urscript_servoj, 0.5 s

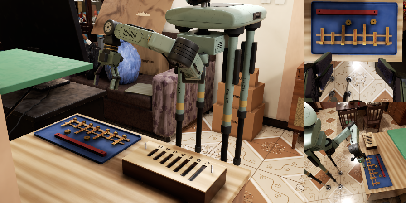R joints -26 114 68 117 -104 -98 -96, 587 -243 200, 31 0 -95, 1 -100 0, 94. Torso joints 615. Base. Camera 1513 684 612, -76 -55 -35, -59 81 0
servoj([-0.4599, 1.9980, 1.1872, 2.0506, -1.8112, -1.7175, -1.6749])
rq_move(56)
set_torso([0.615])
set_base([0.000, 0.000, 0.0000])

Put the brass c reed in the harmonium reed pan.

servoj([-0.3523, 1.9070, 1.4294, 1.9926, -1.6085, -1.5847, -1.6664])
rq_move(190)
set_base([0.000, 0.000, 0.0001])
